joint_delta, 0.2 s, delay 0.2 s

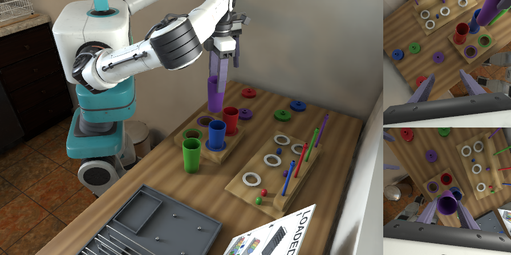R joints 126 40 -106 106 -62 91 54, 411 -171 1106, 0 -1 -100, 15 -99 1, 58. L joints 107 28 -98 89 -72 76 -12, 508 54 1050, 8 -25 -97, -95 -31 0, 80. Torso joints 386. Base. Camera 194 -978 1578, 13 77 -62, 99 -16 1

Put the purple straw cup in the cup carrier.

R441385502503472416594490 B500500500
